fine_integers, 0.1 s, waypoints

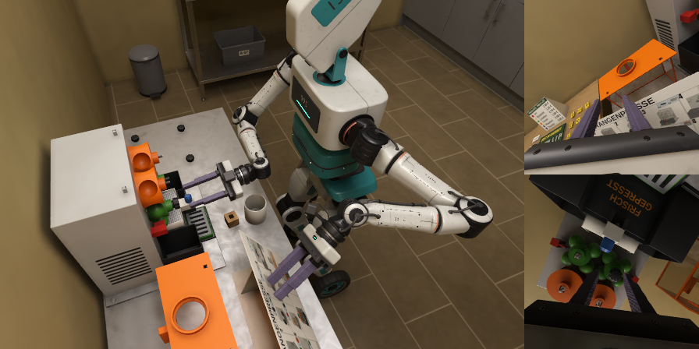R 569 68 254, 100 6 -8, -8 95 -31, 58. L 435 495 348, 84 23 -50, -6 -86 -50, 52. Base. Camera 598 834 1190, -23 -62 -75, -94 34 0
56937,6757,25439,-3131,16205,-1934,5774,43488,49467,34804,-23649,4144,-12573,5226,0,0,0

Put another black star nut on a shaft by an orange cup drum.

53363,-6264,21481,-7430,19833,-1609,5774,43511,49380,34840,-23642,4140,-12563,5226,-38,-4,-1
